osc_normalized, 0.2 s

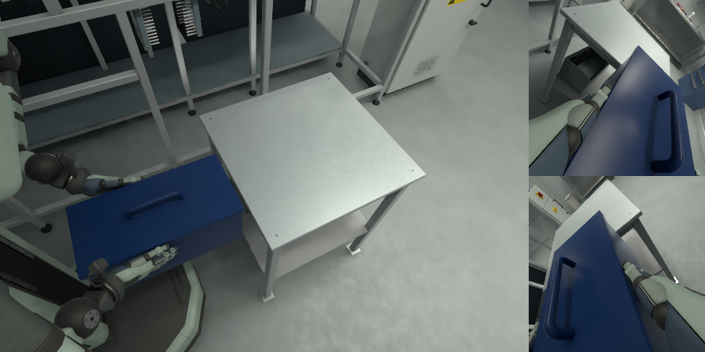R 188 -56 491, 21 96 -19, 75 -29 -59, 25, tips 47 88 62, 22 121 81, 3 130 85, -15 121 82. L 195 33 495, 34 -92 -18, -73 -38 57, 26, tips 48 -87 62, 22 -120 81, 3 -130 85, -15 -123 81. Camera 296 -414 1172, 27 47 -84, 89 -46 3

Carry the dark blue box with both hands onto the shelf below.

[0.004, 0.004, -0.018, 0.012, 0.001, -0.005, 0.75, 0.004, -0.006, -0.001, 0.000, 0.000, 0.000, 0.000, 0.000, 0.000, 0.000, 0.000, 0.000, 0.005, 0.003, -0.019, 0.000, 0.000, 0.000, 0.77, -0.013, -0.005, 0.005, 0.000, 0.000, 0.000, 0.000, 0.000, 0.000, 0.000, 0.000, 0.000]
